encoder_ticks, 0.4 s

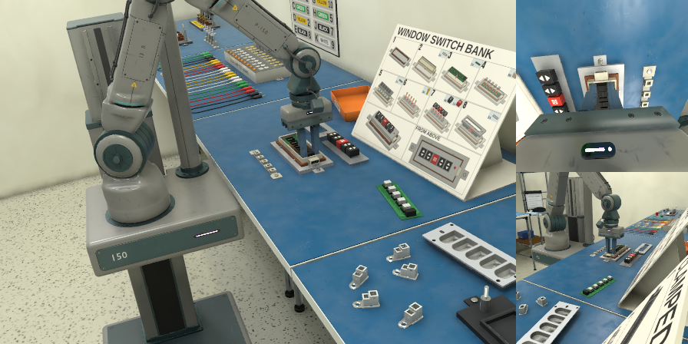R joints -71 18 15 119 -6 44 86, 104 418 36, -1 0 -100, 6 -100 0, 19. Torso joints 401. Base. Camera 1250 28 601, -87 20 -45, 28 95 -12
1246,2247,2222,3397,1981,2554,3028,19,401,0,0,2048

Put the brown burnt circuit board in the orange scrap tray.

1200,2233,2238,3339,1983,2628,3097,10,401,0,0,2048
